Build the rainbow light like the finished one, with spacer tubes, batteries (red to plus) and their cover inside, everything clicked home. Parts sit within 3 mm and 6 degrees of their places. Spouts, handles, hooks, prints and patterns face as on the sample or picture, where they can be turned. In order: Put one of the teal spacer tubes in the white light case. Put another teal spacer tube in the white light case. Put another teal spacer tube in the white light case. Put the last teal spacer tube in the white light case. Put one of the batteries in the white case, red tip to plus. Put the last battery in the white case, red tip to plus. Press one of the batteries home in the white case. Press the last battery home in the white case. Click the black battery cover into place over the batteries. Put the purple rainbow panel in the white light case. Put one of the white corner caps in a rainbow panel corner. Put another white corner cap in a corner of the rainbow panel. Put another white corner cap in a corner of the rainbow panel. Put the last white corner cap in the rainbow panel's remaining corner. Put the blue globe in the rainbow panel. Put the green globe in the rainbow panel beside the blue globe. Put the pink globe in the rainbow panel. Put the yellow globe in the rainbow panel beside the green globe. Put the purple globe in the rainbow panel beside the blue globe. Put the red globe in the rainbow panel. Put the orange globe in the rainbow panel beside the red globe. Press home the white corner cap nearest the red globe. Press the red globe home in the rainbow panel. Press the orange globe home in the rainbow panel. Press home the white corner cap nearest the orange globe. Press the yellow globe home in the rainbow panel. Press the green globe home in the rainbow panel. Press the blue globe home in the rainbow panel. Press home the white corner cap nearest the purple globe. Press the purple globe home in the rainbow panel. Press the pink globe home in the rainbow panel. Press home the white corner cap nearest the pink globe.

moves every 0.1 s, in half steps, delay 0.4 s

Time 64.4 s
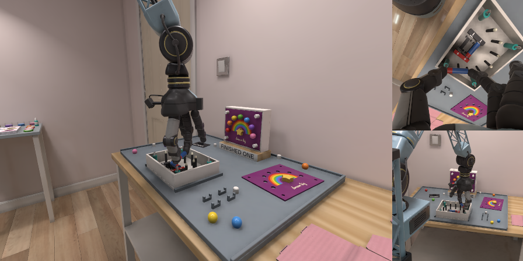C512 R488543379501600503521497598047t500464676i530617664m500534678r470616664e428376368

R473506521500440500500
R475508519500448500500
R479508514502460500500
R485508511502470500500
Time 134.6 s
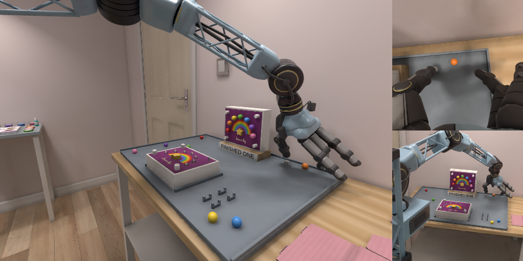C512 R586554392540590520547499412089t500437676i530624657m500550678r470621660e455441378

R496500507498492502500t500511500m500489500
R496500507500492502500t500511500m500494500
R496500509500492502500t500512500m500495500
R496500507498492502500t500512500m500495500
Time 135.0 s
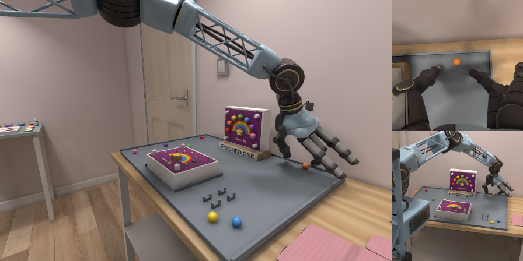C512 R586554394537590521552499414061t500448676i530624657m500533678r470621660e455443378

R496498509498492502500t500512500m500496500
R496500509500492502500t500512500
R496500509500492502500t500503499m500495498
R496500507498492502500t500510496i500495504m500482493r500500499
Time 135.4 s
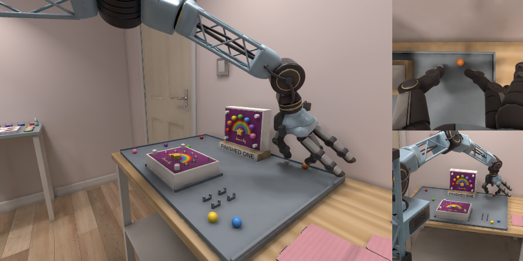C512 R585554395535591522556498417040t500461676i530624657m500525678r470621660e455443377

R496498509498492502500t500503500i500501500m500501500r500503497
R496500509498492502500t500502500i500501499m500500501
R496500509500492502500t500509498i500497503m500492497r500502498
R496500509500492502500t500500501i500501499m500505502r500505495
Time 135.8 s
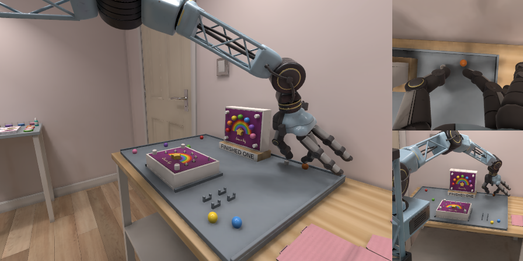C512 R584554397533592523561498421024t500472676i530624657m500519677r470621660e455444377

R498498510500492502500t500500501r500503497
R498498510498492502500r500503497
R496500507498492502500
R496500507498492502500r500503497
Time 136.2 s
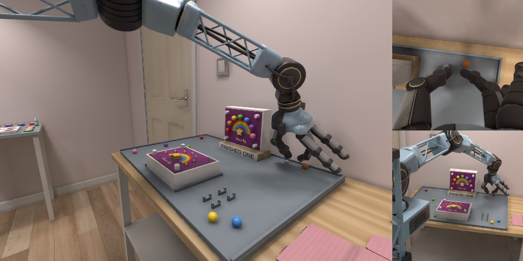C512 R583554399531592523565498424014t500476675i530623658m500514676r470620662e456445377

R496500507500494502500m500501500
R496500507500494500500r500505496
R496500507498494500500
R496498507498494502500
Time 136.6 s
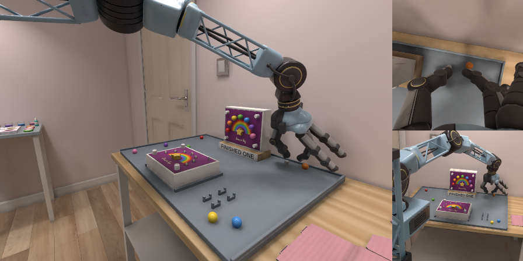C512 R582554401528593524570497428021t500477675i530624657m500521678r470616664e456447376

R499500506500494502500r500505496
R499502504500494502500r500505496
R497500503
R497498505498496500500
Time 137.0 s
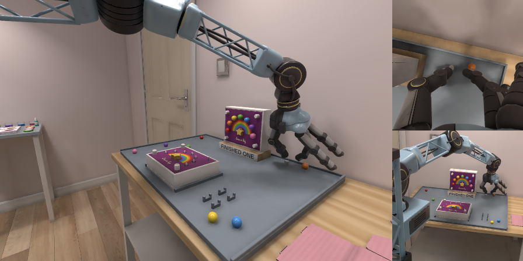C512 R582554402527593524573497432021t500477676i530624657m500521678r470619662e456447376

R499498504r500502498
R499500504500496500500
hold
R498500502500498502500
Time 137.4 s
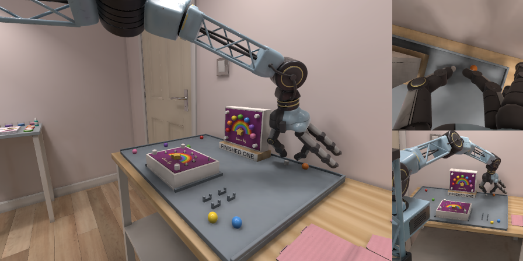C512 R581554403525594525575497434021t500477676i530624657m500521678r470623658e456448376

hold
R500500502
hold
hold
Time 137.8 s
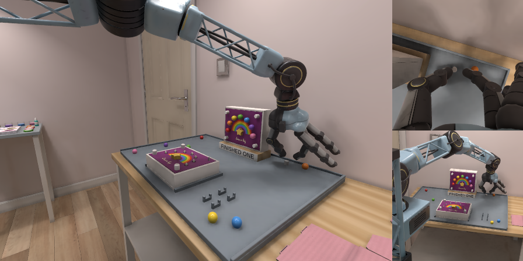C512 R581554404525594525576497436021t500477676i530624657m500521678r470623659e456449376

hold
R498500502
R497504505
R494506507
